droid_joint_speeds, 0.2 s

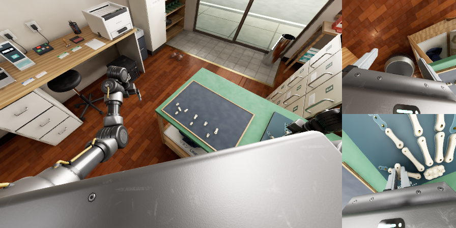R joints 96 109 -118 104 -69 -7 -27, 187 -657 70, 0 1 -100, -93 -36 0, 10. L joints 38 -10 1 74 -21 -113 24, 613 154 71, 0 0 -100, 0 -100 0, 110. Torso joints 762. Base. Camera 116 -14 662, 50 -10 -86, -20 -98 0

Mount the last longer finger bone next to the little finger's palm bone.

[-0.10, 0.25, 0.03, -0.79, 0.13, 0.30, -0.86, 1.00, -0.01, 0.00, -0.01, -0.01, 0.00, 0.02, 0.01, 0.00, 0.008, 0.000, 0.000, 0.00]
